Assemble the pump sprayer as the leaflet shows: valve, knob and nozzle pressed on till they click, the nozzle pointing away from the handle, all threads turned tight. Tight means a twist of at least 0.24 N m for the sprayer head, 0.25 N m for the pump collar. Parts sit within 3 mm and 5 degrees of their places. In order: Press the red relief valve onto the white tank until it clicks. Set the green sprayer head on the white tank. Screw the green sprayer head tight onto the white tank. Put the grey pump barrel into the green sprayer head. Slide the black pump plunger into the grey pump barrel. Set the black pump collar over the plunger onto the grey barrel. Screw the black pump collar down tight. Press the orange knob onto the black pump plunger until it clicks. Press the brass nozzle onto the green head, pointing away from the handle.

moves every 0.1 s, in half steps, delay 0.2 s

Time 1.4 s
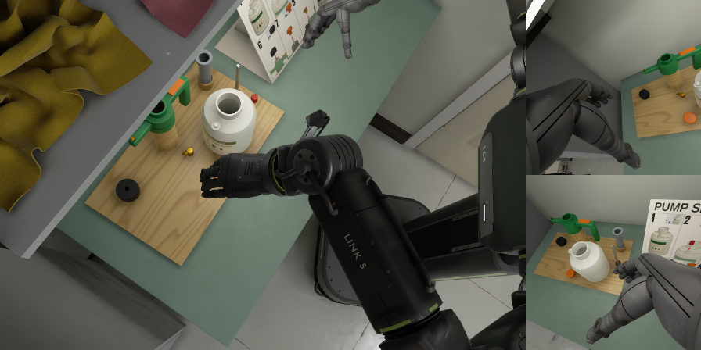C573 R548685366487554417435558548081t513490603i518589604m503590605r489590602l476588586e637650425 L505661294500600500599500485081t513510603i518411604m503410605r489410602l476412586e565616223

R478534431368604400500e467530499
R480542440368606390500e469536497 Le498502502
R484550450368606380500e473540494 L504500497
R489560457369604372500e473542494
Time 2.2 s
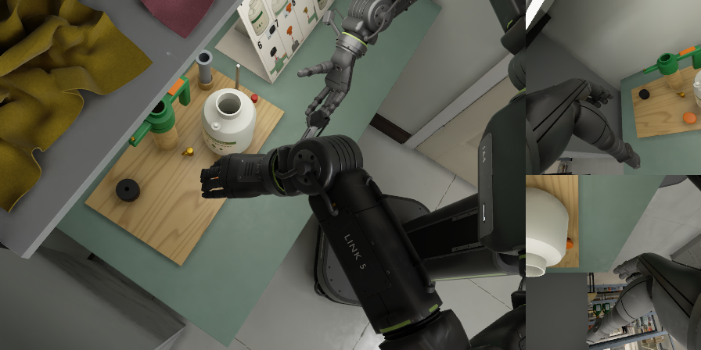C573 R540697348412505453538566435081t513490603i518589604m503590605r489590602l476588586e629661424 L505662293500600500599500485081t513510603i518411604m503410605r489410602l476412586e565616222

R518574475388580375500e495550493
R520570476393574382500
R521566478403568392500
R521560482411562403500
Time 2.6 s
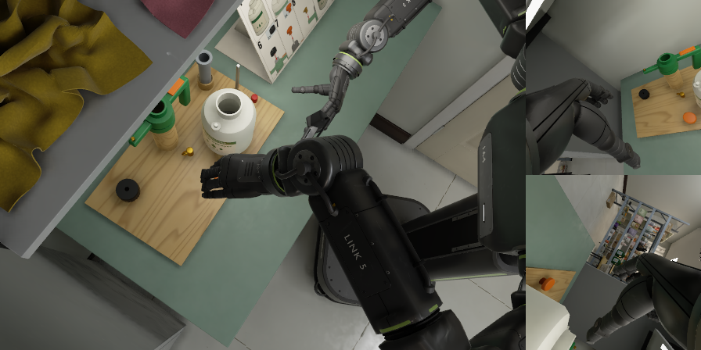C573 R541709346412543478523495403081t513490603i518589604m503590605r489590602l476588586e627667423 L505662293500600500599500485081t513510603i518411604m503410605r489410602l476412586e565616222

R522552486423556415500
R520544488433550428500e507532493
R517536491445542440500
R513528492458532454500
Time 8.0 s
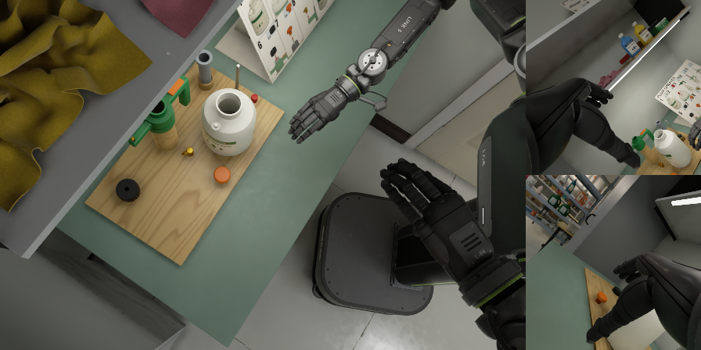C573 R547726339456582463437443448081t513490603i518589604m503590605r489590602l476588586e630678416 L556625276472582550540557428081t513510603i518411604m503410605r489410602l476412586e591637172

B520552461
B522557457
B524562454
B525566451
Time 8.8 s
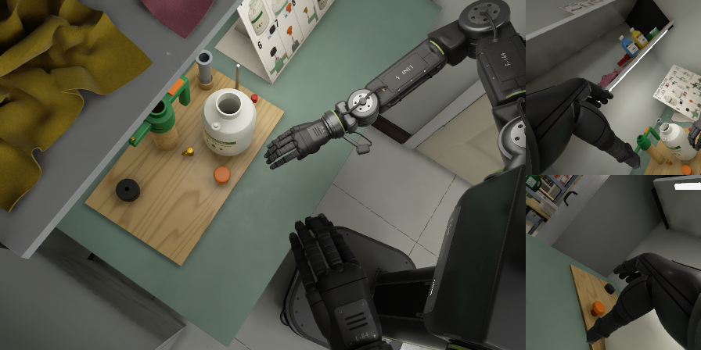C573 R533726322449582475426443464081t513490603i518589604m503590605r489590602l476588586e632678381 L527625258484582555523557421081t513510603i518411604m503410605r489410602l476412586e543637151

B523560455
B521556458
B519550463
B516542469
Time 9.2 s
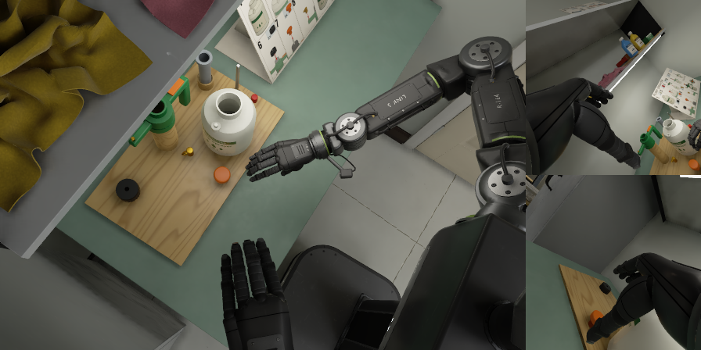C573 R523726314446582482422443474081t513490603i518589604m503590605r489590602l476588586e629678359 L508626252492582557512557419081t513510603i518411604m503410605r489410602l476412586e509637143

B512533475
B509524482
B505515489
hold
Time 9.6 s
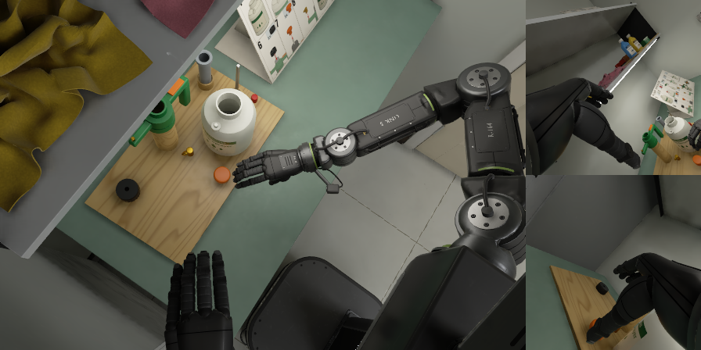C573 R516726310445582487420443481081t513490603i518589604m503590605r489590602l476588586e626678344 L496626249497582557505557418081t513510603i518411604m503410605r489410602l476412586e486637141

hold
hold
hold
hold
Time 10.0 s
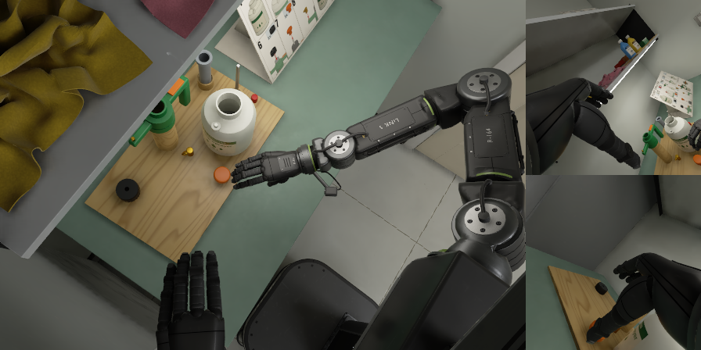C573 R516726310444582487420443482081t513490603i518589604m503590605r489590602l476588586e625678341 L495625249497582557504557418081t513510603i518411604m503410605r489410602l476412586e481637140

hold
hold
hold
hold
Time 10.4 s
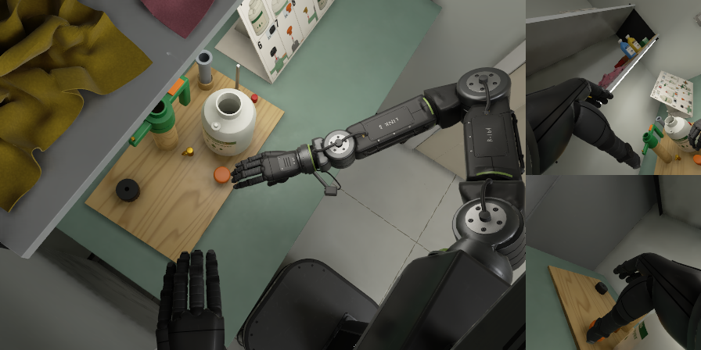C573 R515726310444582487420443482081t513490603i518589604m503590605r489590602l476588586e625678342 L495626249497582557504557418081t513510603i518411604m503410605r489410602l476412586e481637140

hold
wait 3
Ri501500500r500489501l500497502
Ri502500500m501500500r500467495l501480506
Rm502500500r501449473l505453495
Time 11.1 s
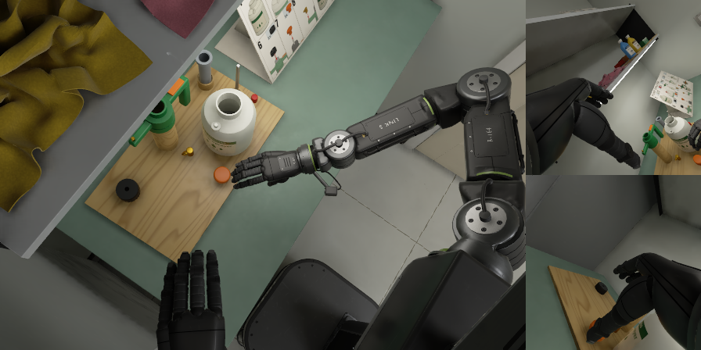C573 R516726310444582487420443482081t513490603i518589604m503590605r490590602l476588586e625678342 L495625249497582557504557418081t513510603i518411604m503410605r489410602l476412586e481637140

Rr502459457l506449471
Rr502479464l504469461
Rr501496482l501492473
Rl500501488
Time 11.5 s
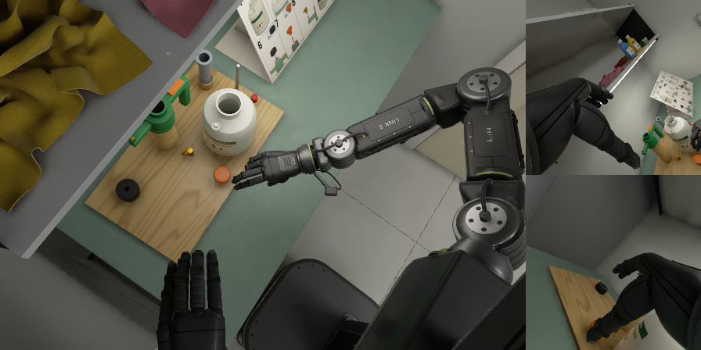C573 R516726310444582487420443482081t513490603i520589604m505590605r491538577l481540581e625678342 L495625249497582557504557418081t513510603i518411604m503410605r489410602l476412586e481637140

Rt500501500i500497501m500499500r500500495l500501495
R506498509500502500500t500506501i500491501m500493500
R508498525498508498500t500512501i500486501m500488500
R518494550493520493500t500515501i500488500m500488500
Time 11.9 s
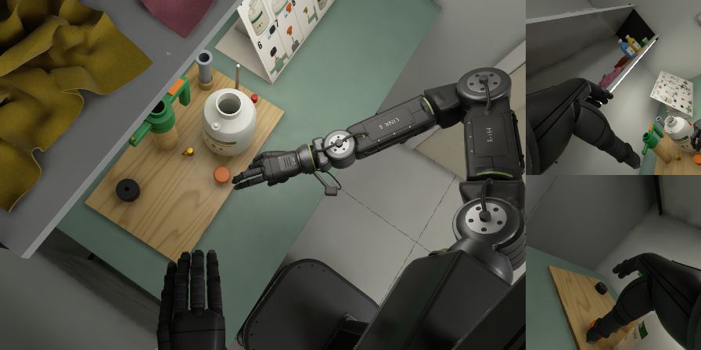C573 R516726310444582487420443482081t513490603i520588604m505590605r492534558l482533552e625678342 L495625249497582557504557418081t513510603i518411604m503410605r489410602l476412586e481637140

R530488572488532490500t500513500i500489500m500488500
R542480596483544485500t500512500i500489500m500488500
R551476609481554481500t500507500i500490500m500488500
R555476621478560479500t500506500i500496500m500495500
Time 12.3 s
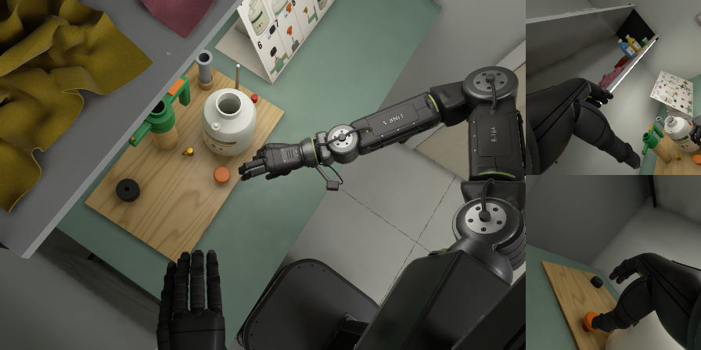C573 R518725316446583489417445490057t513505605i520573605m505575605r492534555l482533550e628675341 L495625249497582557504557418081t513510603i518411604m503410605r489410602l476412586e481637140

R556480629476560480500t500504500i500497500m500495500
R547490634474560478500
R535500638474558476500t500505499i500496499m500497499
R514516635471558474500t500499500i500499500m500499500
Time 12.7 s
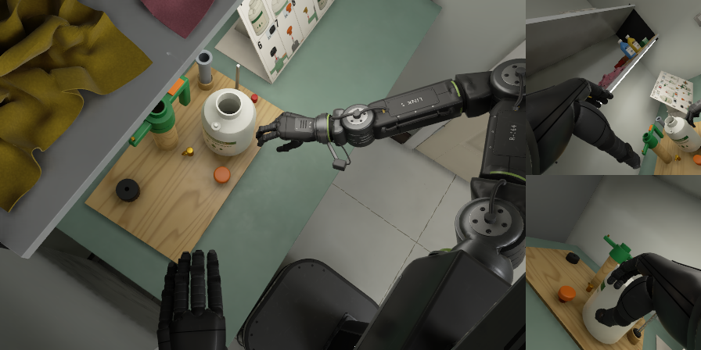C573 R527722337453588495414456526038t513514605i520563606m505564605r492534555l482533550e637665340 L495625249497582557504557418081t513510603i518411604m503410605r489410602l476412586e481637140

R492530633471556472500t500501500i500501500
R468548623471554470500e414514533
R448560614470552468500
R441574599473548470500
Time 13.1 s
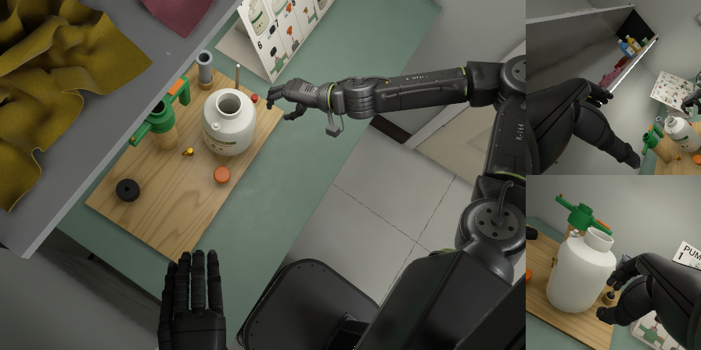C573 R529725358464593493422474557035t513515604i520562605m505563605r492534555l482533550e631665342 L495625249497582557504557418081t513510603i518411604m503410605r489410602l476412586e481637140

R440584581477542473500
R454582554485530480500
R471574531
R486552512
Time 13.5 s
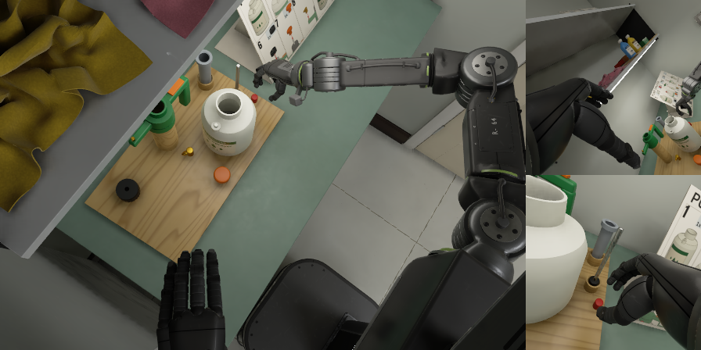C573 R522735373475596486435494576034t513516604i520563605m505563605r492534555l482533550e617668346 L495625249497582557504557418081t513510603i518411604m503410605r489410602l476412586e481637140

hold
R498512498502502500500
hold
hold
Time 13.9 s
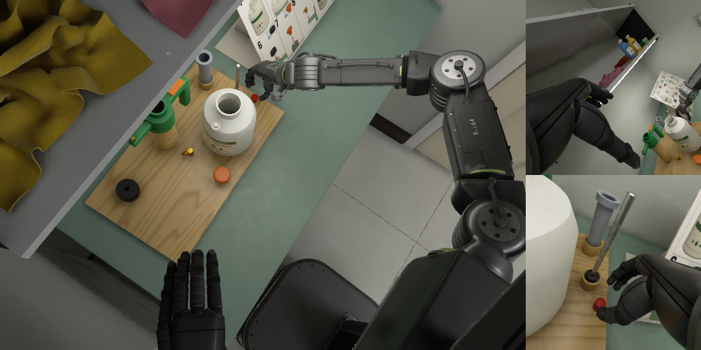C573 R518745377479596484440500580034t513516604i520563605m505563605r492534555l482533550e609672346 L495625249497582557504557418081t513510603i518411604m503410605r489410602l476412586e481637140

hold
R500516500i500499500m500499500
R500532502t500504500i500498500m500498500
R500546502t501515497i500493499m500493498r500500498l501500498
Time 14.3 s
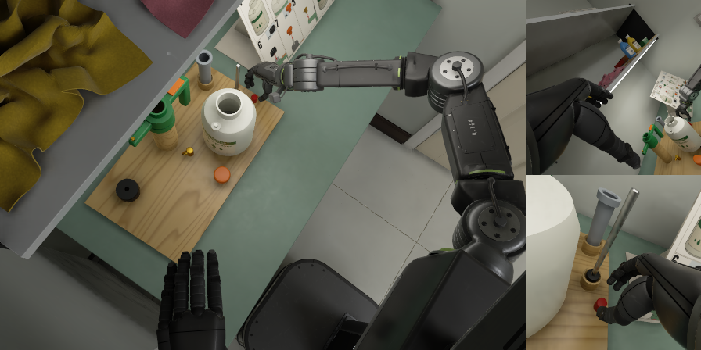C573 R518745377479597485441500581034t513516604i520563605m505563605r492534555l482533550e608673346 L495625249497582557504557418081t513510603i518411604m503410605r489410602l476412586e481637140

R500548500t500504499i500498499m500498499r500500501l501500500
R502534500t499497500i500501500m500501500r500500501
R502520498500500500500i500502501m500503501l500500501
R502506498
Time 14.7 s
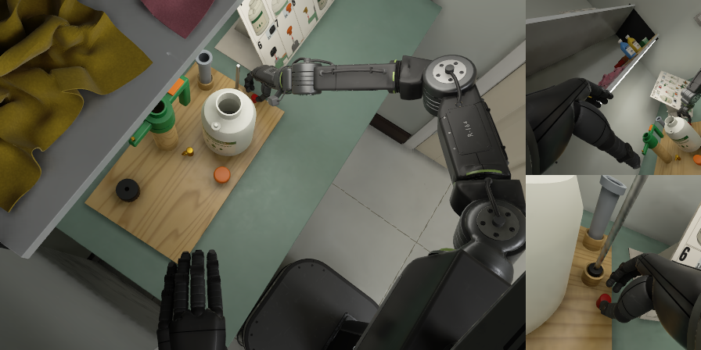C573 R518751377479597485441500581020t513525603i520558605m505558604r492534554l482533549e606676345 L495625249497582557504557418081t513510603i518411604m503410605r489410602l476412586e481637140

hold
hold
Rt500502501i500496500m500498501
Rt500504501i500494500m500496501
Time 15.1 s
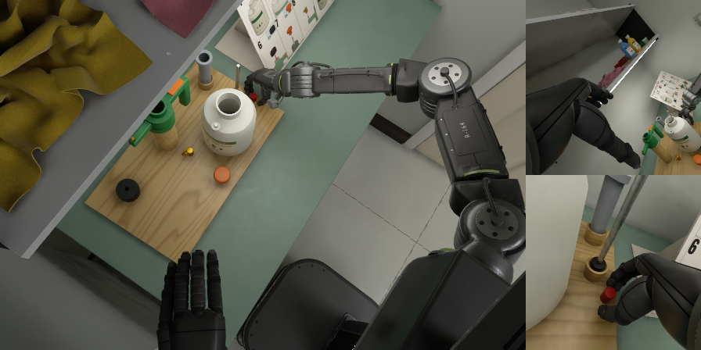C573 R518754377479597485441500581030t512518604i520560606m505561605r492534556l482533550e605677345 L495625249497582557504557418081t513510603i518411604m503410605r489410602l476412586e481637140

Rt500504500i500494500m500495500
Rt500506500i500494500m500494500
Rt500505500i500494500m500494500
Rt500504500i500494500m500494500
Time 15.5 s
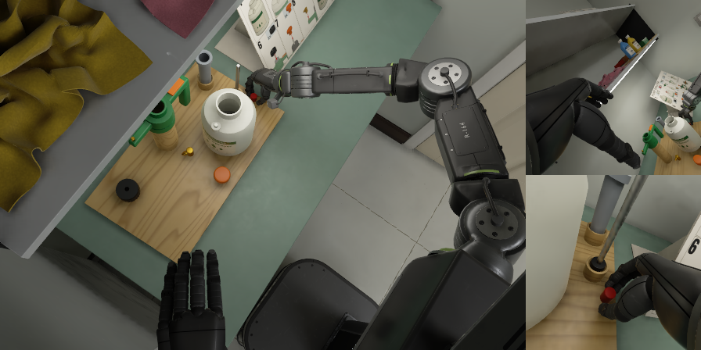C573 R518754377479597485441500581021t512522605i520554606m505556606r492534556l482533550e605677345 L495625249497582557504557418081t513510603i518411604m503410605r489410602l476412586e481637140

Rt500505500i500493500m500494500
Rt500500499i500499499m500494499
Rt501507498i499496498m500497498
Rt502517494i498492496m500494496r500500498l500500498
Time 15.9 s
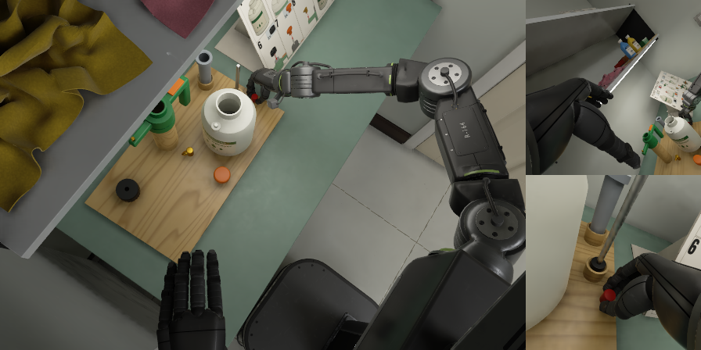C573 R518753377479597485441500581013t512524605i520549607m505550606r492534556l482533550e605677345 L495625249497582557504557418081t513510603i518411604m503410605r489410602l476412586e481637140

Rt502521493i498491497m500494496
Rt502519494m499493497r500500497l501500498
R502496498l501500498
R502480498i499490496m499492496r500500498
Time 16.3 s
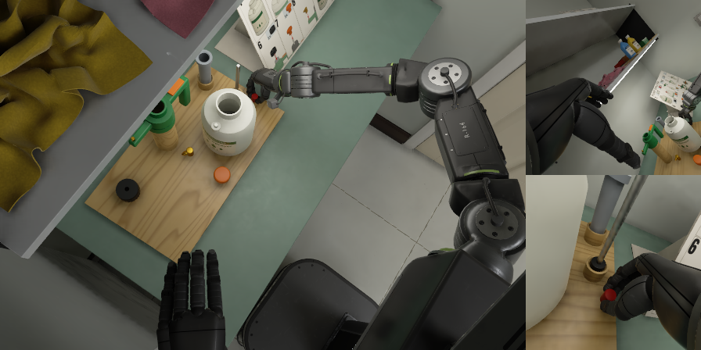C573 R518754377479597485441500581011t512526604i520549606m506550605r492534554l482533548e605677345 L495625249497582557504557418081t513510603i518411604m503410605r489410602l476412586e481637140

R502458498t502516494r500500498l500500498
R503422495
R505390493500498500500t502517494r500500498l500500498e534448509
R512358484500496500500e544434509
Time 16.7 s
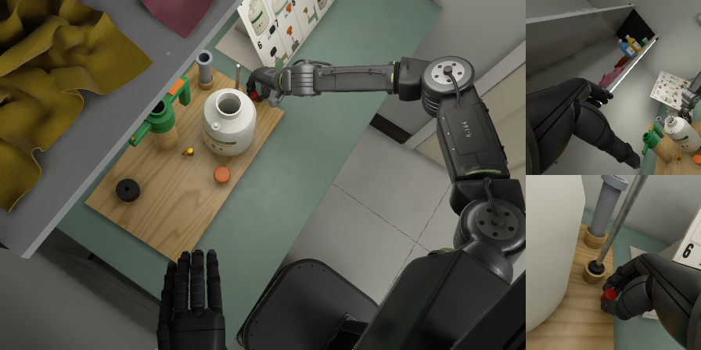C573 R518750377479597485441500581009t512527604i521548605m505549605r492534551l482533546e606676345 L495625249497582557504557418081t513510603i518411604m503410605r489410602l476412586e481637140

R516342473498494500500t503518493i497490496m500492496r500500498l500501498
R516336453498490500500t503520493i497488496m500490496r500501498
R512338435496486503500t504523491i496487495m500489495
R488350417496480501500l500501499
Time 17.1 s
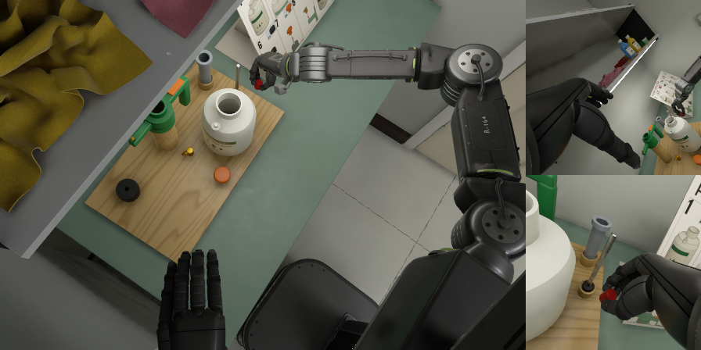C573 R519729375479597485440499580009t512527604i521548605m505549605r492533549l482534544e613667347 L495625249497582557504557418081t513510603i518411604m503410605r489410602l476412586e481637140

R462362405496478501500r500501499
R430386398498474500500e449468511
R405410394500472500500e417474512
R392450396500470498500e396480511
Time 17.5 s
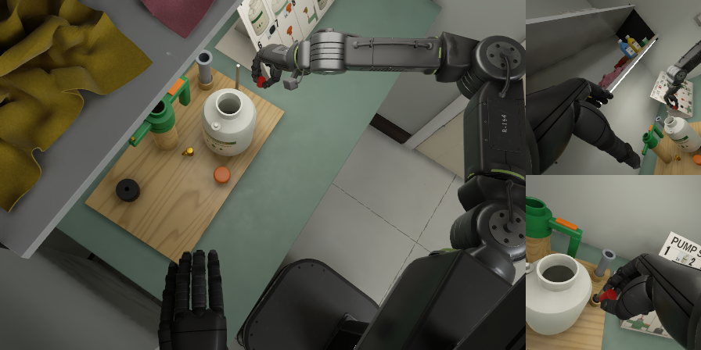C573 R517706362480596482432500574009t512527604i519549606m505549605r492535548l482535543e618660346 L495625249497582557504557418081t513510603i518411604m503410605r489410602l476412586e481637140

R391486405502468498500t503523491m500490495r499501499
R408532424502472498500
R432564444502478500500
R460576466500486500500
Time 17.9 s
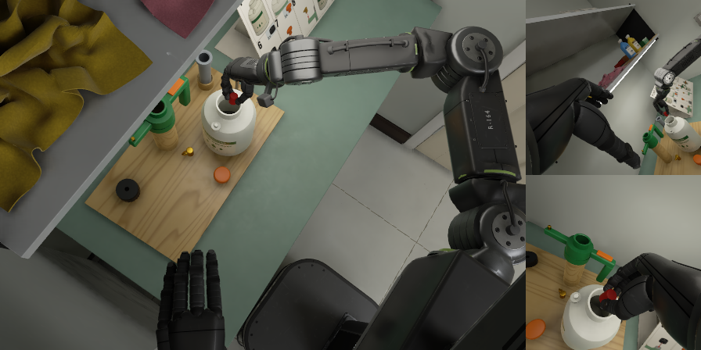C573 R501699347484596479421501562010t513527604i519549606m505549605r492535547l482535543e604657348 L495626249497582557504557418081t513510603i518411604m503410605r489410602l476412586e481637140

R483570483
R497548492
Rt502520493i498488495m500492496
Rt501516494i499490496m500493497
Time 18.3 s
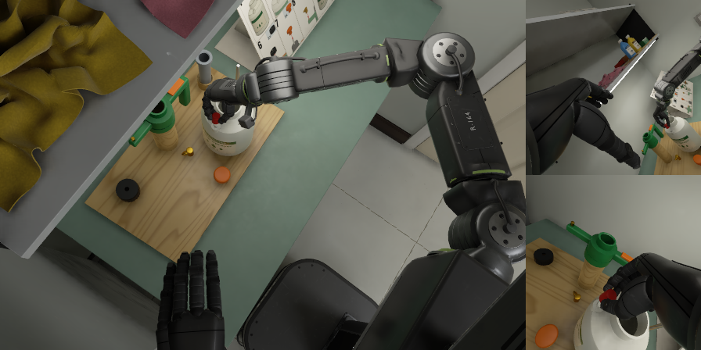C573 R494709341486597478417501555010t513527604i519549606m505549605r491536547l482535543e595661347 L495625249497582557504557418081t513510603i518411604m503410605r489410602l476412586e481637140

hold
hold
hold
hold
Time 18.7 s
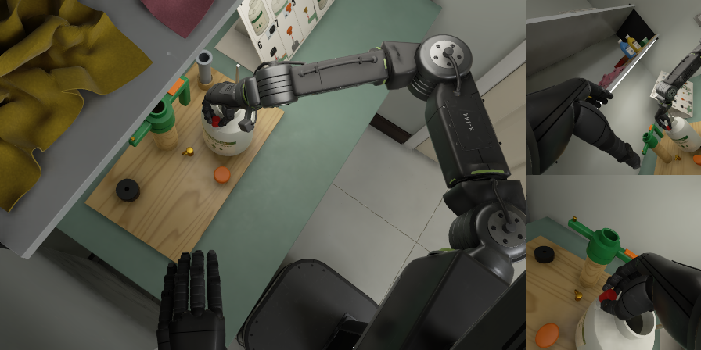C573 R494711341486597478417501555010t512527604i521548606m505549605r491536547l482535543e595662347 L495625249497582557504557418081t513510603i518411604m503410605r489410602l476412586e481637140

R502498502
hold
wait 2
R502498498510500498500
R501500496519500495500
